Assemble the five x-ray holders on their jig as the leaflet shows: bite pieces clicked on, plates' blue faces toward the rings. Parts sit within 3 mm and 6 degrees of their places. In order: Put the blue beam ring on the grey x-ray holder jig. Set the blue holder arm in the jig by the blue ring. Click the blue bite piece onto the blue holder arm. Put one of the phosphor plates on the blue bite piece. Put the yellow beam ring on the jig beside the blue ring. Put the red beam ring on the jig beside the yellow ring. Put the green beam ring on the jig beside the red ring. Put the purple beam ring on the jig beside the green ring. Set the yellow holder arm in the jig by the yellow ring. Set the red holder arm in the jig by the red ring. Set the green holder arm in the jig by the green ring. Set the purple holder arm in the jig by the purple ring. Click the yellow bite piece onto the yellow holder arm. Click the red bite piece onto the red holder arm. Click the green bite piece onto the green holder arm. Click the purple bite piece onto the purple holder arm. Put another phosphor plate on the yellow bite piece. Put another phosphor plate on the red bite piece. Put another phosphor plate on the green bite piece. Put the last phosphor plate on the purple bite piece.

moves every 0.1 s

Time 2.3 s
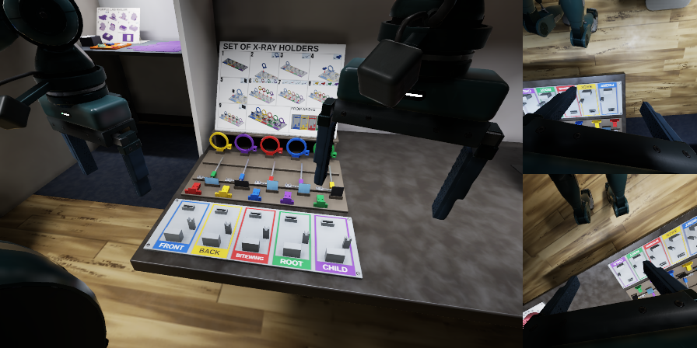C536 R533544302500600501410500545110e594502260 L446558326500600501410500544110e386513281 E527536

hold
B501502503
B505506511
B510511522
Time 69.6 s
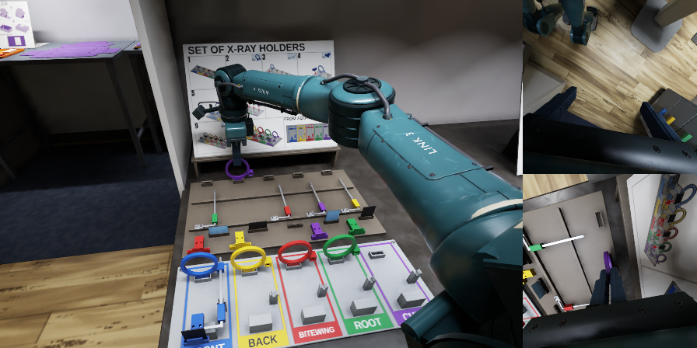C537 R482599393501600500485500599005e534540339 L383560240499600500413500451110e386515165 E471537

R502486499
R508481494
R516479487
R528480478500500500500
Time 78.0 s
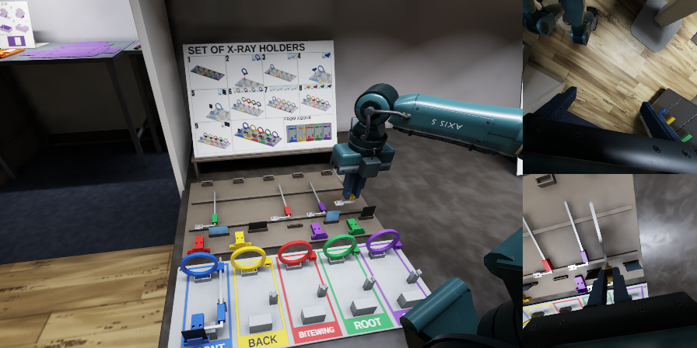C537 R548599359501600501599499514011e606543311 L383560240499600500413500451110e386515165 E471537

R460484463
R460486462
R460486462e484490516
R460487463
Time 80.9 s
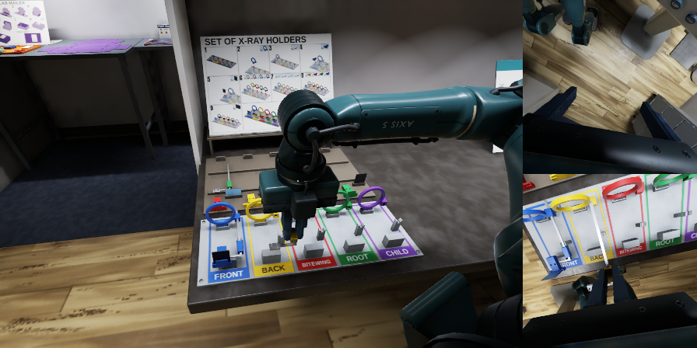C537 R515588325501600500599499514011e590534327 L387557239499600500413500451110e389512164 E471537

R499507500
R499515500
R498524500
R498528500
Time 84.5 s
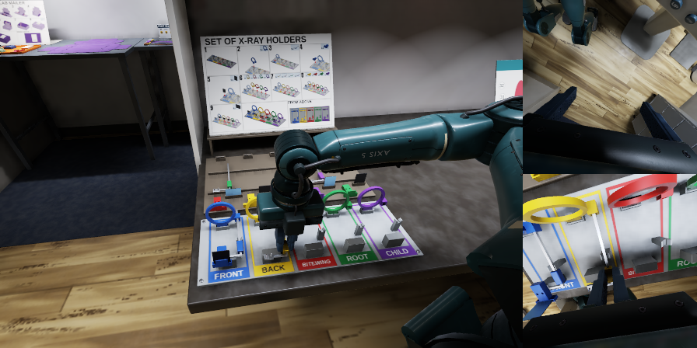C537 R513605331499600500599501514011e588540328 L387557239499600500413500451110e389512164 E471537

R499500505
R499500505
R499500506
R499500506501500499500
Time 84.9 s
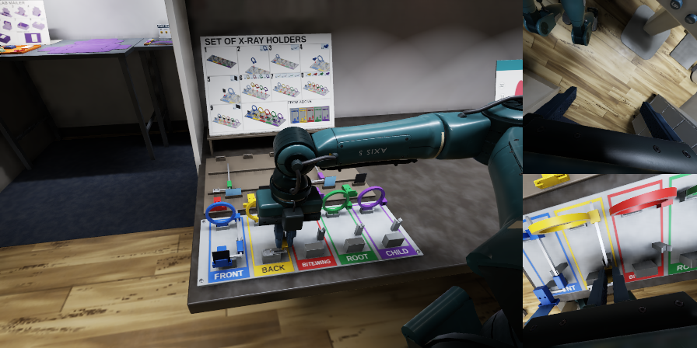C537 R513605334499600500599501514011e588541328 L387557239499600500413500451110e389512164 E471537

R499501505
R499501504501500499500
hold
hold
hold
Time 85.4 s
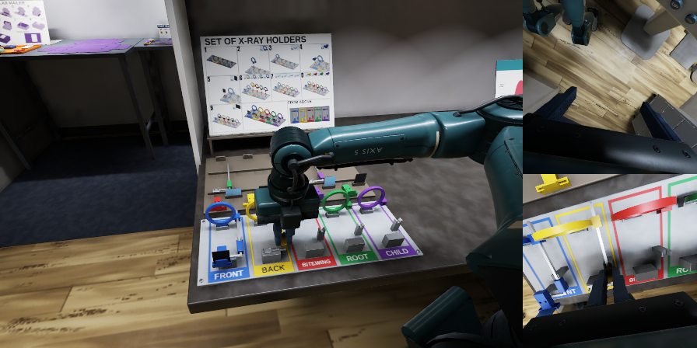C537 R512606335500600501599500514011e587541329 L387557239499600500413500451110e389512164 E471537

R500500500500500500513
hold
hold
hold
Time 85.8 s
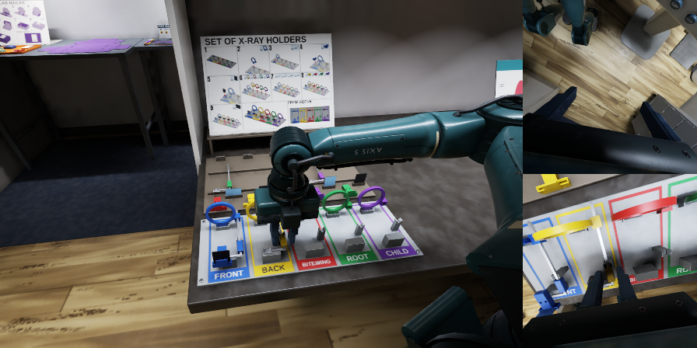C537 R512606335500600501599500514024e587541329 L387557239499600500413500451110e389512164 E471537

R500496501
R501488503e501493499
R502480511e503489498
R504475522
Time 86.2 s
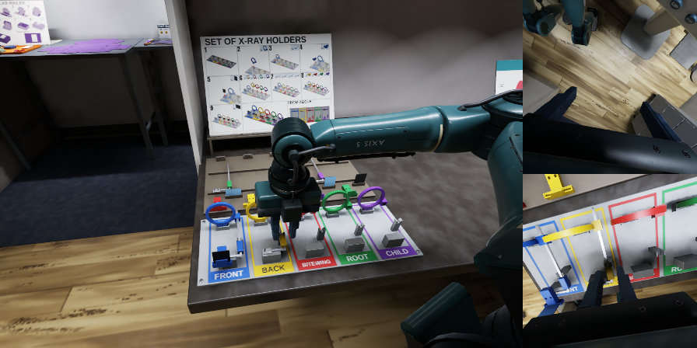C537 R513601337500600501599500514024e587538329 L387557239499600500413500451110e389512164 E471537

R507474534500500500503
R511475545
R514484552
R515496555
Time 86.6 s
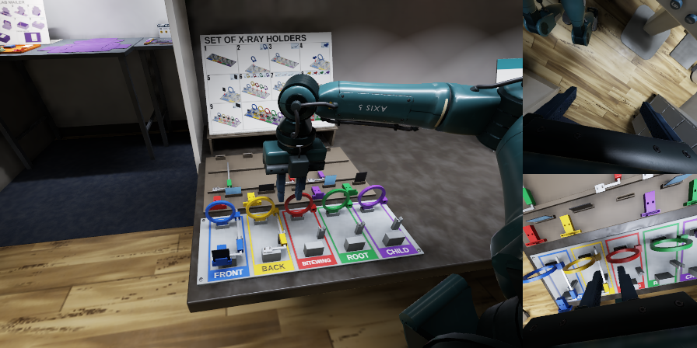C537 R521591354500600500599500515027e591536328 L391557237499600500413500451110e394513163 E471537

R514507553
R511514549
R507518543501500499503
R504519538
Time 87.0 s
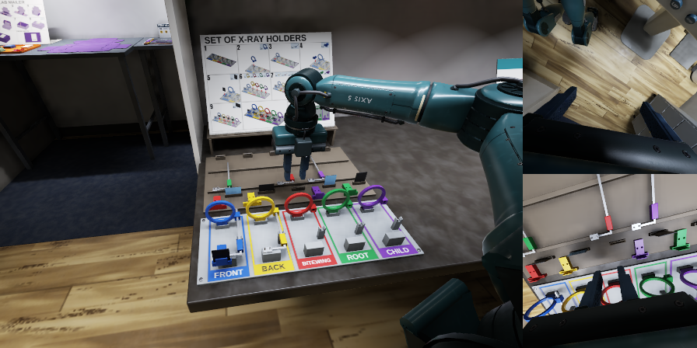C537 R526596374501600500599499515027e586538331 L391557237499600500413500451110e394513163 E471537

R502519535e481505509
R501519535e478503509
R500518530e480506508
R500515523501500500500e484508506
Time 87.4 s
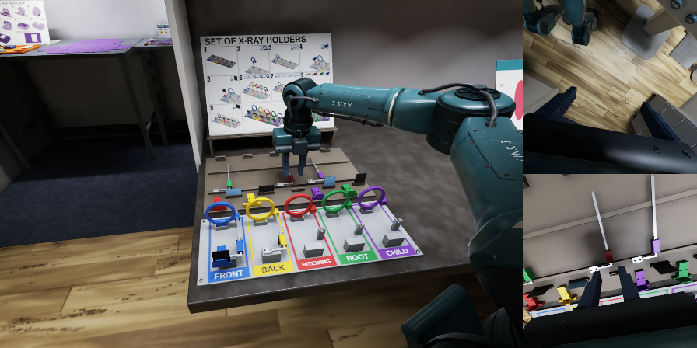C537 R523603389501600500599499514030e574540335 L387557239499600500413500451110e389512164 E471537

R500509514e491504503
R500504506
hold
hold
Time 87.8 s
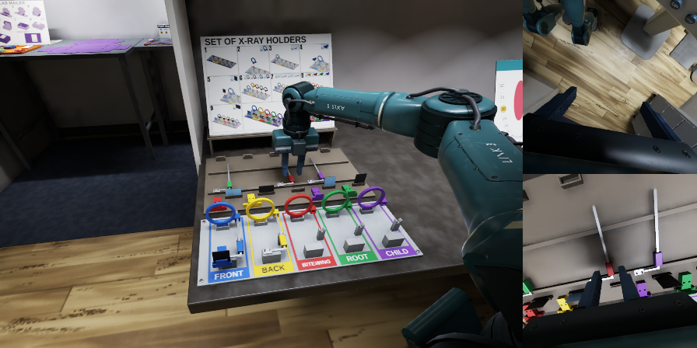C537 R523606393501600500599499514030e571541336 L387557239499600500413500451110e389512164 E471537

hold
hold
R500505500
R500510500
R500513500
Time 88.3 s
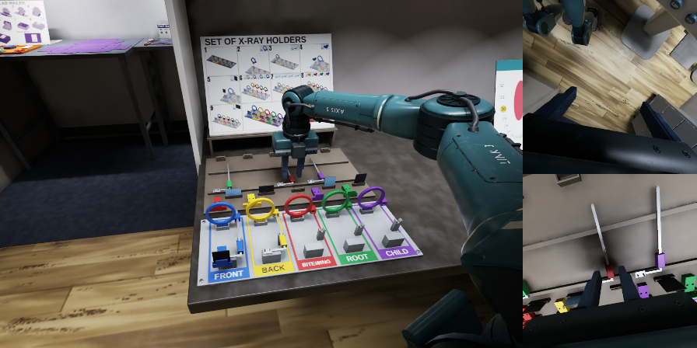C537 R523608393501600500599499514030e571542336 L387557239499600500413500451110e389512164 E471537

R500511500
R500506500
hold
hold
R499501500501500500470
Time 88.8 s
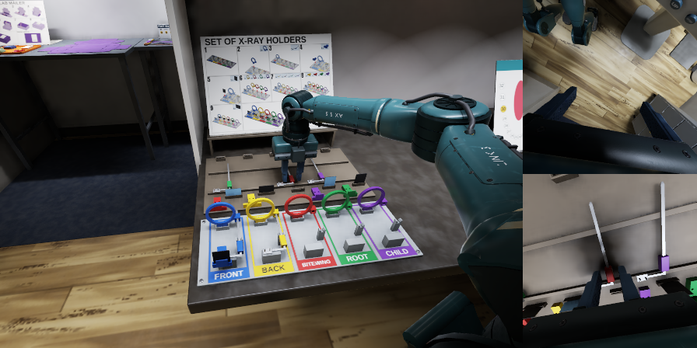C537 R524610393501600500599499514030e571543336 L387557239499600500413500451110e389512164 E471537

hold
R500500499
hold
hold
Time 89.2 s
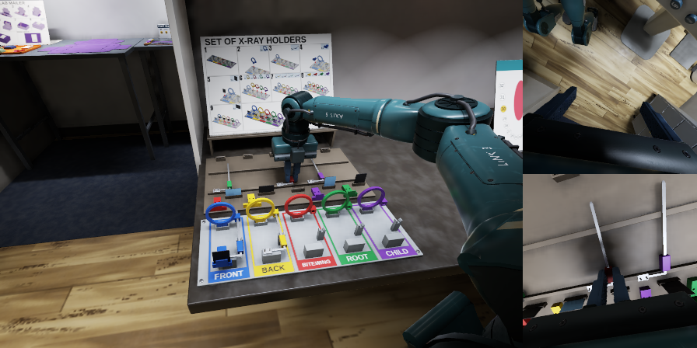C537 R523611393501600501599499514011e571543336 L387557239499600500413500451110e389512164 E471537

hold
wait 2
R501493498
R502485493
R504479482
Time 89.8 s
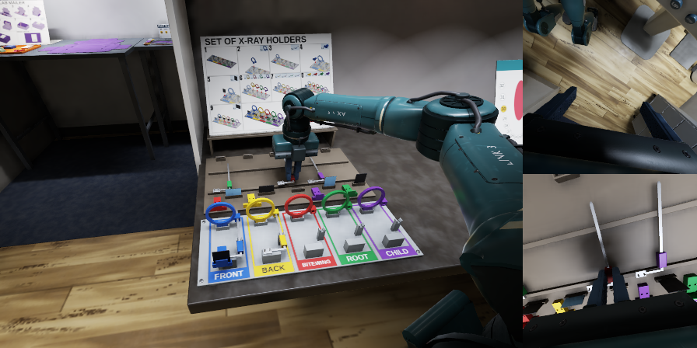C537 R524608391501600502599499514011e573542335 L387557239499600500413500451110e389512164 E471537

R505476471
R507471462
R508468456
R510470451
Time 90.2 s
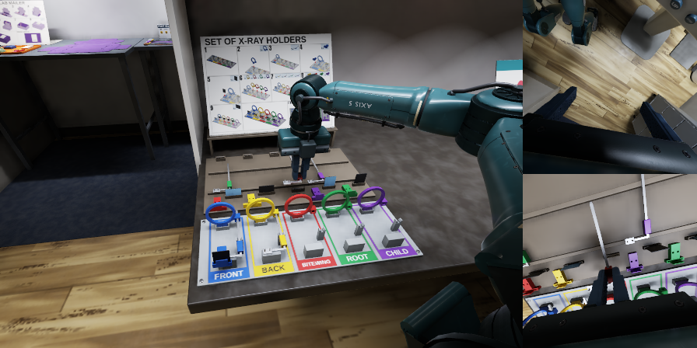C537 R526596377501600502599499514011e585538330 L387557239499600500413500451110e389512164 E471537

R511476448
R512485445
R512492444
R512497442
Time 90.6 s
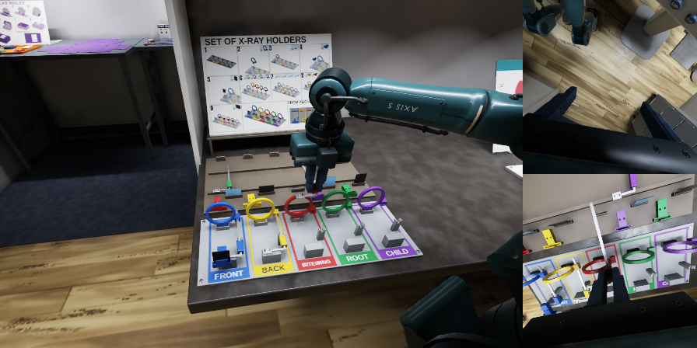C537 R531589354501600502599499514011e599537321 L387557239499600500413500451110e389512164 E471537

R512499443
R511504448498499500500
R510511456
R507521469
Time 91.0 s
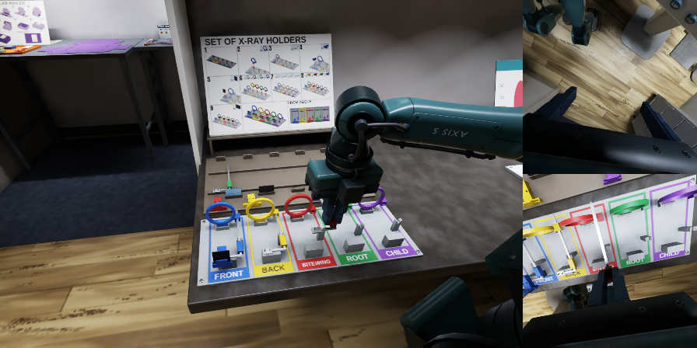C537 R535590335500600502599499515011e608539312 L387557239499600500413500451110e389512164 E471537

R504528481
R501526491
R500519496
R500510499
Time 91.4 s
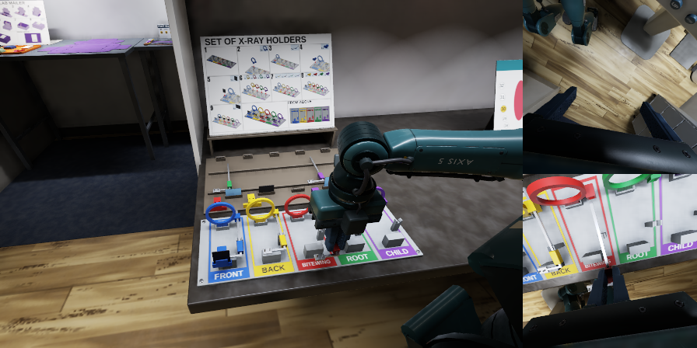C537 R536601328501600501599499515011e609541310 L387557239499600500413500451110e389512164 E471537

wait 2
R500500500
hold
R500502501500500501500
R500504502499500502500
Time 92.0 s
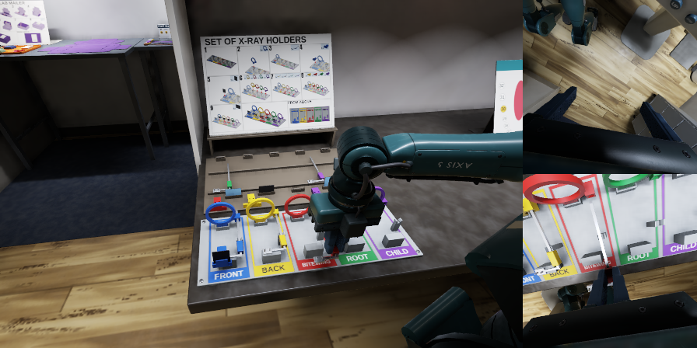C537 R537602328500600501599500515011e609541310 L387557239499600500413500451110e389512164 E471537

R500506502
R499506501500500501500
R499505501
R499505501
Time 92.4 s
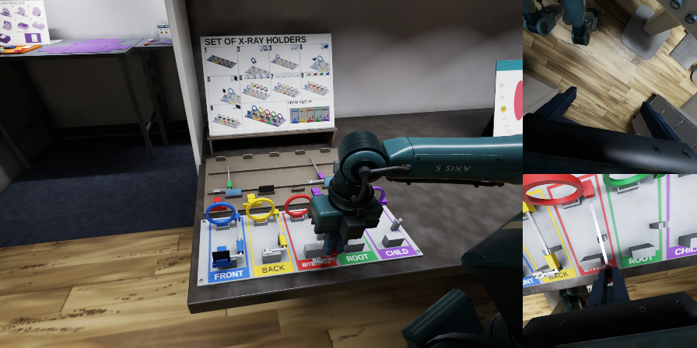C537 R536605329499600500599501515011e610542309 L387557239499600500413500451110e389512164 E471537

R500504503
R500502505
R499500506
R499500506
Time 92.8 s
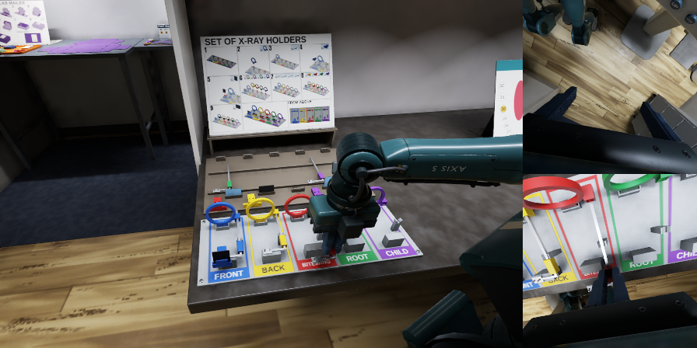C537 R536606330499600500599501515011e609542310 L387557239499600500413500451110e389512164 E471537

R499500505
R499500505
R499499506
R499500506
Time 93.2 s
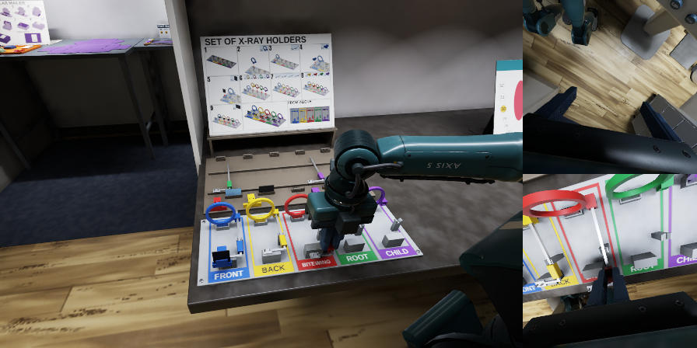C537 R536606333499600500599501515011e608542311 L387557239499600500413500451110e389512164 E471537

R499500506
R499500506
R499500506
R499500505e498496502 Le500500501
